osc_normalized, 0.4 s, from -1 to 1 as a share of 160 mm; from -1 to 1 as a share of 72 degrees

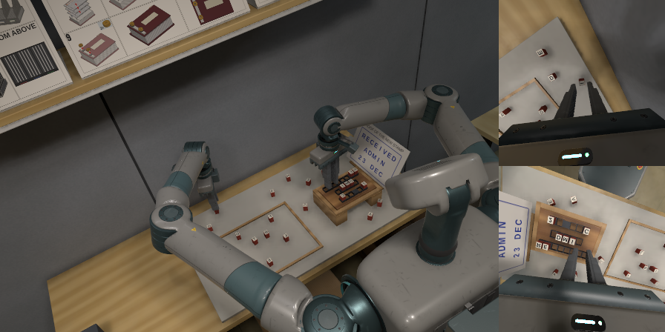R 554 -109 947, -1 1 -100, -16 99 1, 20. L 763 246 888, 4 -2 -100, 93 -38 5, 28. Base. Camera -229 418 1968, 69 -23 -69, -46 -87 -17

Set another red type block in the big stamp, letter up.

[0.531, 0.040, -0.274, -0.004, 0.007, 0.209, 0.56, 0.002, 0.000, -0.002, 0.000, 0.000, 0.000, 0.56, 0.000, 0.000, 0.000]
